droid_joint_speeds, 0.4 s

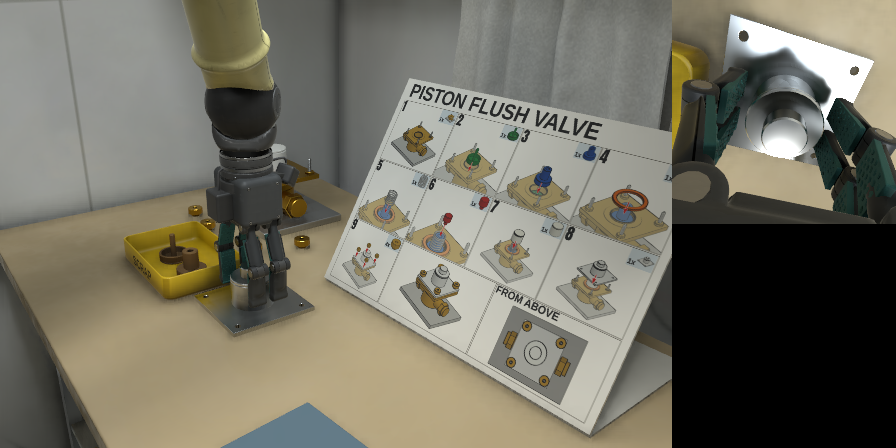R joints 130 1 22 109 -37 -29 46, 674 -43 37, 0 0 -100, 2 -100 0, 68. Torso joints 597. Camera 332 -757 437, 51 77 -38, 83 -55 0

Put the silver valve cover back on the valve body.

[0.00, 0.00, 0.00, 0.00, 0.00, 0.00, 0.00, 0.59, 0.000]
